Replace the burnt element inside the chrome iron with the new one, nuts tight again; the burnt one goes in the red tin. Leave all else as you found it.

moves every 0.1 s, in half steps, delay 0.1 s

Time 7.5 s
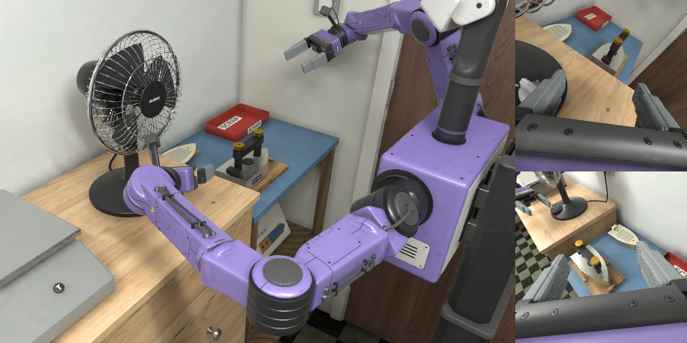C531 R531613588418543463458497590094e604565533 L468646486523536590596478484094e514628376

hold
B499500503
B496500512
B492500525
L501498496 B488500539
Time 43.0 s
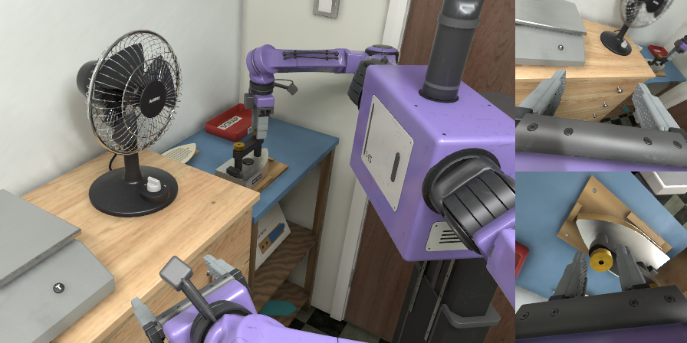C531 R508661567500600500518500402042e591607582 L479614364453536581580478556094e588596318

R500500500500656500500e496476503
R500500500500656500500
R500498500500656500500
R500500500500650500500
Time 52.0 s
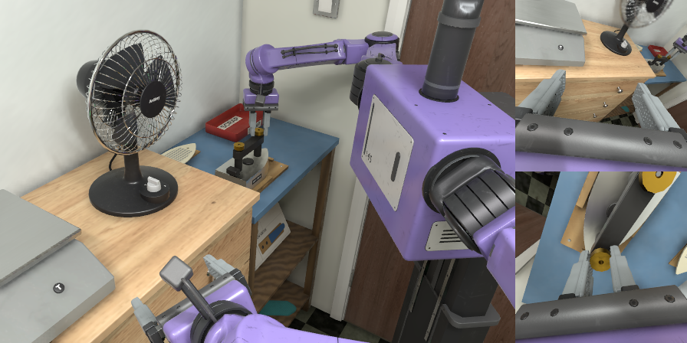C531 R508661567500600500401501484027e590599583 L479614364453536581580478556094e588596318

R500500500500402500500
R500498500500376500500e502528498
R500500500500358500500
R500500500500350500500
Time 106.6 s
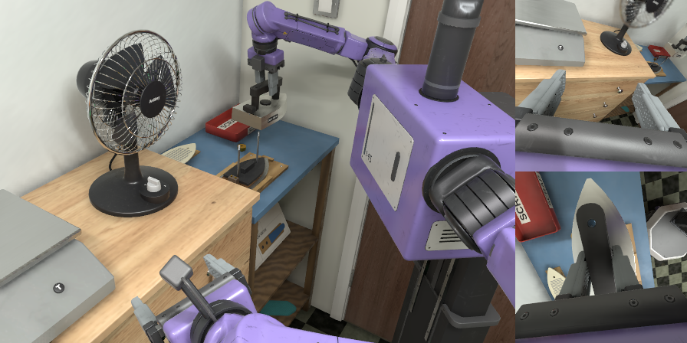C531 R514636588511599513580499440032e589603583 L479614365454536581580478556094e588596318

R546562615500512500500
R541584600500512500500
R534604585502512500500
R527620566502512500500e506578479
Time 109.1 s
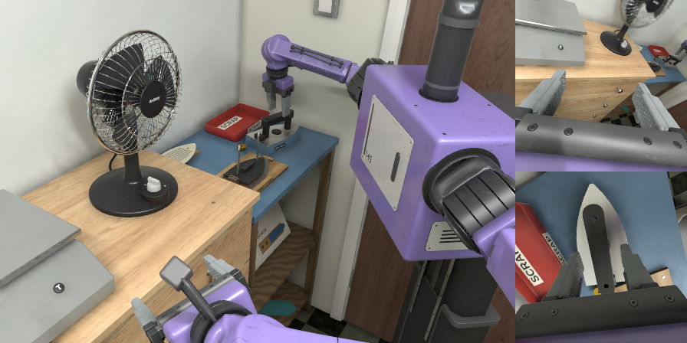C531 R525663615512599511570500428049e595622577 L479614365453536581580478556094e588596318

R461442399493486503496
R452456377491484504500e492468512
R448468363489482506496e486476511
R445478358489482506500e476482513
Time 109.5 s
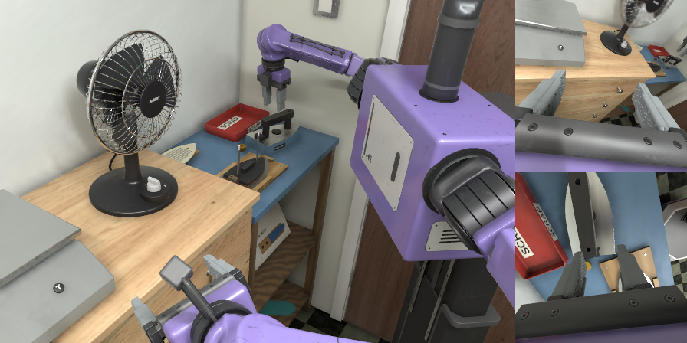C531 R519654600509599509575500434041e595616579 L479614365453536581580478556094e588596318

R445486356489482506500
R444492354491482506500
R445496356491484508500
R447506359491484508500
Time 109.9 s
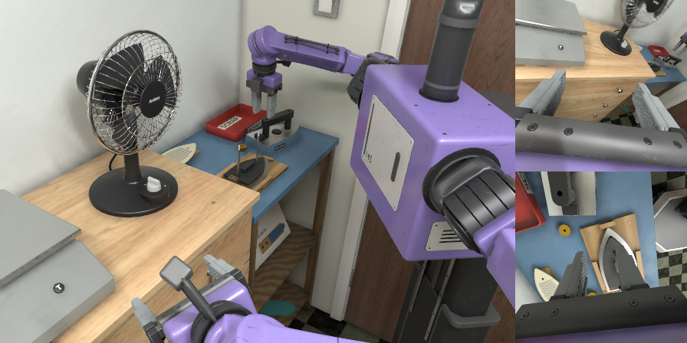C531 R510652579505600505581499441041e591613581 L479614365453536581580478556094e588596318

R452516373491486508500
R463524401493488505500
R476528435493490503500
R487522466
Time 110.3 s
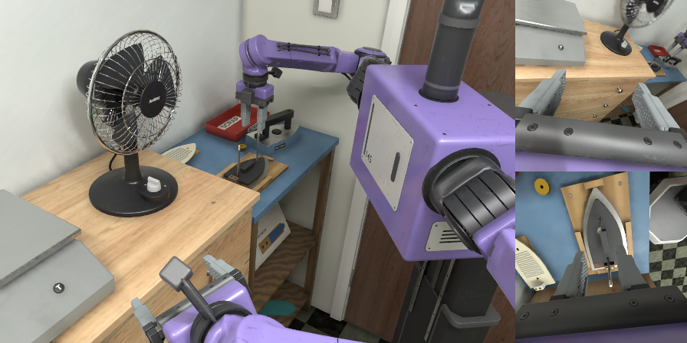C531 R503654560501600502585500447041e583610583 L479614364453536581580478556094e588596318

hold
hold
R500502498500500502500
hold
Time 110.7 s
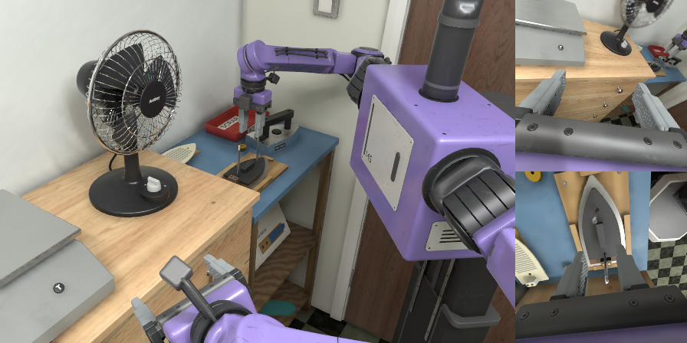C531 R502656557501600500586500449041e581610583 L479614365453536581580478556094e588596318

hold
hold
R498512500500502500496
R498528500500502500494
R498556500e504514497
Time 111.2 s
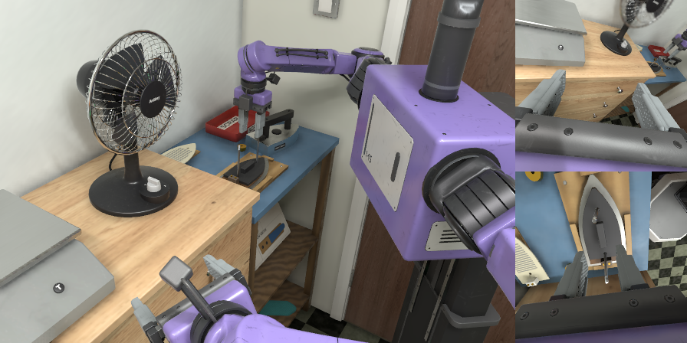C531 R502656557500600500586500449037e581610583 L479614364453536581580478556094e588596318

R498580500500502500500e507520497
R500600500
R500608500
R500600500
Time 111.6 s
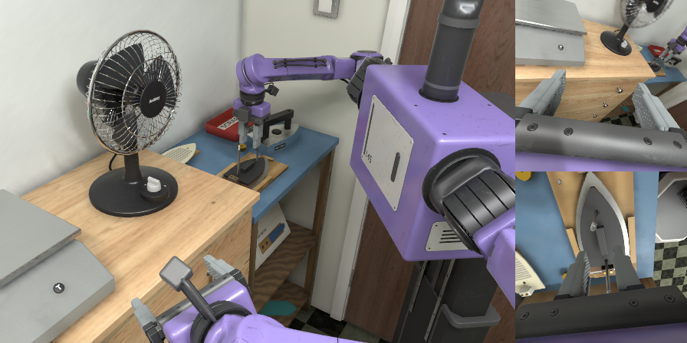C531 R502667557500600500585500448035e582613583 L479614364453536581580478556094e588596318

R502584500
R502564500
R502546500
R500528500
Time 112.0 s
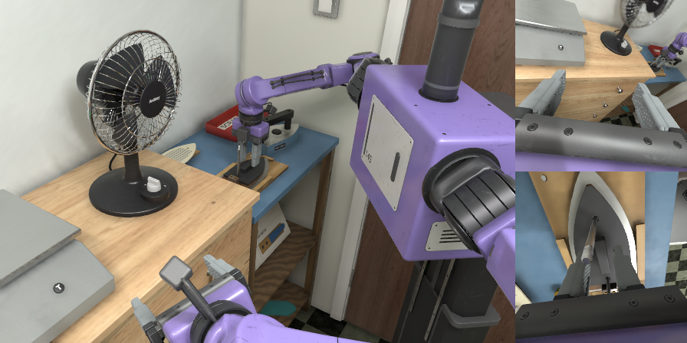C531 R502681557500600501585500448035e581614583 L479614364453536581580478556094e588596318

hold
hold
hold
hold
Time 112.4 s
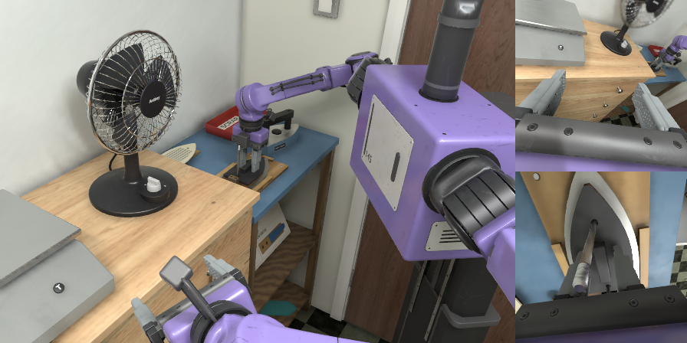C531 R502685557500600500585500448035e580614583 L479614364453536581580478556094e588596318

R500500500500500500465
hold
hold
hold
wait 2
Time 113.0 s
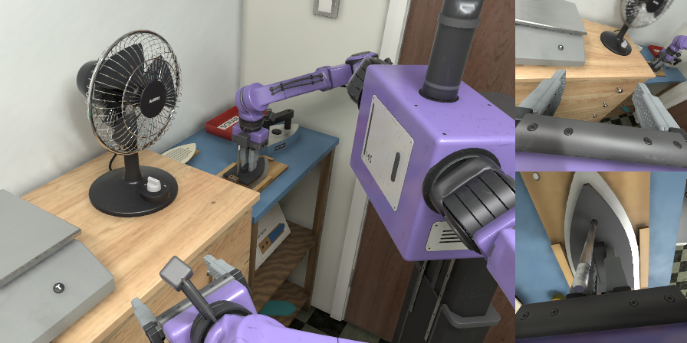C531 R502684557500600500585500448016e580614583 L479614364453536581580478556094e588596318

R500490500
R500478500
R500458500
R500436500
R500420498
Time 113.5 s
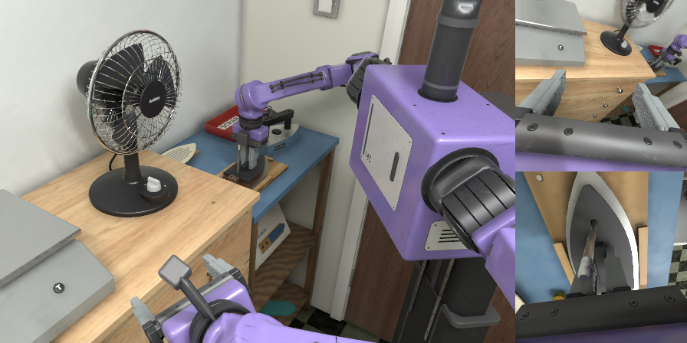C531 R502682557501600500585500448016e581613583 L478614365454536581580478556094e588596318

R500406498
R500404498e502498500
R500404498
R500406498
